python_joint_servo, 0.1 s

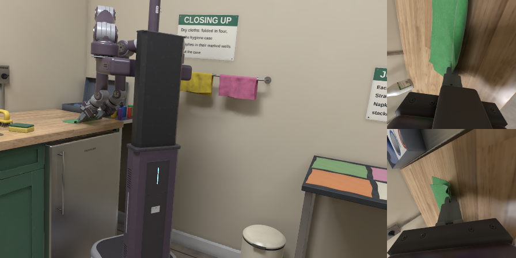R joints -30 93 -4 94 -1 -46 -90, 492 62 936, 59 35 -72, -63 -36 -69, 2. L joints -17 51 86 47 -135 45 93, 408 202 931, 59 35 -73, -64 -36 -68, 2. Torso joints 983. Base. Camera -1458 714 1270, 80 -57 -18, -57 -82 9
right.servo_j([-0.524, 1.615, -0.078, 1.639, -0.010, -0.797, -1.563])
right.gripper.move(0.002)
left.servo_j([-0.292, 0.888, 1.499, 0.815, -2.359, 0.793, 1.615])
left.gripper.move(0.002)
torso.move(0.983)
base.move(0.000, 0.000, 0.000)

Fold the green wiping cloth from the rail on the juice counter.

right.servo_j([-0.523, 1.617, -0.076, 1.637, -0.011, -0.800, -1.562])
right.gripper.move(0.004)
left.servo_j([-0.293, 0.892, 1.503, 0.810, -2.362, 0.797, 1.622])
left.gripper.move(0.004)
